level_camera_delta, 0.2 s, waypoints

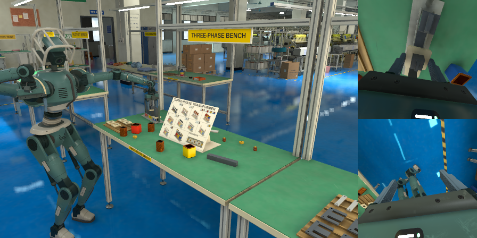R -752 382 1340, 0 100 1, -80 1 -60, 110. L -231 606 2224, 0 100 0, 84 0 54, 58. Base. Camera 1506, 0 30 95, 100 0 0

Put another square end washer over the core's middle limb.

L500534500500500500494 B500500500
